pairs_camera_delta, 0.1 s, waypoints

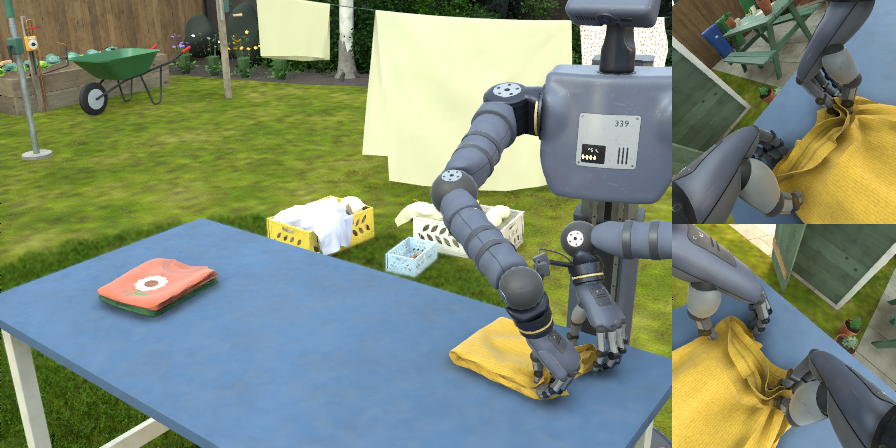R 379 286 1360, -15 75 65, 88 40 -26, 0, tips 15 38 123, 22 51 126, 3 47 125, -12 46 122, -28 49 109. L 480 251 1438, -10 91 41, -38 -41 83, 57, tips 15 -11 124, 21 -83 125, 4 -84 126, -12 -84 122, -28 -86 109. Base. Camera 785, -4 -93 -35

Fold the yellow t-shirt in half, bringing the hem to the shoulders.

R: position x=-4 y=+3 z=-4 rotation rx=-0.2 ry=+0.0 rz=-0.4 thumb thumb_x=+7 thumb_y=+41 thumb_z=-25 index index_x=-4 index_y=-28 index_z=-15 middle middle_x=+3 middle_y=-12 middle_z=-8 ring ring_x=+0 ring_y=+1 ring_z=+0 little little_x=+0 little_y=+1 little_z=+0 | L: position x=+0 y=+1 z=+1 rotation rx=+0.3 ry=+0.0 rz=+0.0 grip=+1 thumb thumb_x=+0 thumb_y=+0 thumb_z=+0 index index_x=+0 index_y=+0 index_z=+0 middle middle_x=-1 middle_y=-1 middle_z=+0 ring ring_x=+0 ring_y=+0 ring_z=+0 little little_x=+0 little_y=+0 little_z=+0 | base forward=+0 left=+0 turn_left=+0.0
